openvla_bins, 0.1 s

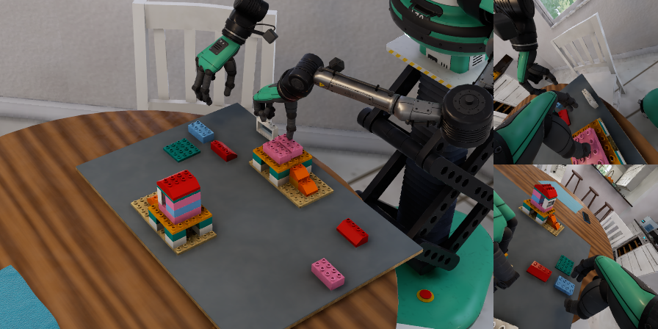R -70 -164 1887, -2 79 61, -81 34 -47, 41, tips 15 19 124, 24 75 125, 6 74 125, -10 40 66, -21 39 59. L 71 -91 1818, -1 79 62, 58 51 -64, 72, tips 15 -3 124, 23 -90 125, 6 -90 125, -10 -39 64, -22 -39 59. Base. Camera 1162, 1 -79 -62

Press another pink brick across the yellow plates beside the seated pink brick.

128 128 128 128 128 128 109 128 128 128 128 128 128 128 128 128 128 128 128 128 128 128 128 132 131 128 128 128 192 128 128 128 128 128 128 128 128 128 128 128 128 128 128 128 128 128 128
